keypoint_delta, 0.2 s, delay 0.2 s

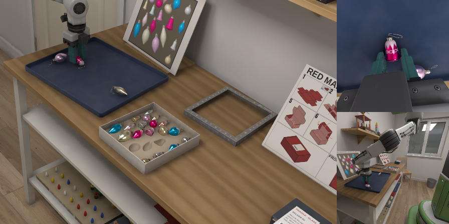R -265 1058 1781, 0 100 0, -64 0 -77, 33. Base. Camera 1087, 5 59 81, 100 -9 0

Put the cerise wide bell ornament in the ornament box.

R500484500498500497504500504 B500500500
